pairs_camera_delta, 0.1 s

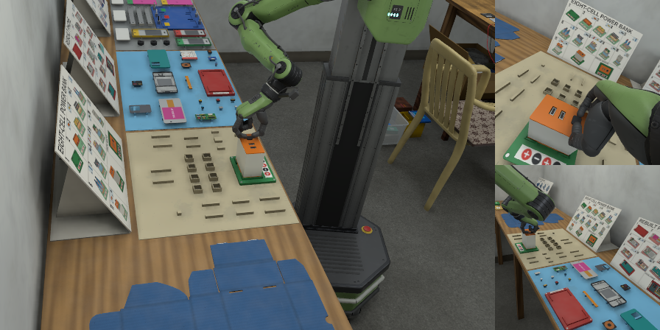R 4 -77 1509, -6 89 44, -97 5 -23, 5, tips 17 33 106, 18 60 108, 7 44 63, -10 42 56. Base. Camera 922, 10 -80 -59

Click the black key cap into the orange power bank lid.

position x=+1 y=-1 z=+0 rotation rx=+0.0 ry=+0.0 rz=-0.1 grip=-3 thumb thumb_x=+0 thumb_y=+0 thumb_z=+0 index index_x=+0 index_y=+0 index_z=+0 middle middle_x=+0 middle_y=+0 middle_z=+0 ring ring_x=+0 ring_y=+0 ring_z=+0
